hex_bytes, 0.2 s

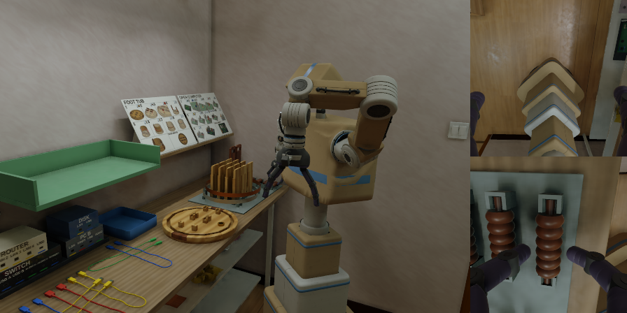R 267 668 2091, -15 99 8, 86 17 -49, 36, tips 0 -26 146, 0 26 146. L 166 341 923, 0 100 0, -92 0 39, 126, tips 0 75 146, 0 -74 147. Base. Camera 716, 1 24 97, 100 -2 0

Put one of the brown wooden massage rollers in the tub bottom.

8078008878108017E5B798008008008008008007FD8047FF800800800000800800800800800800800800800
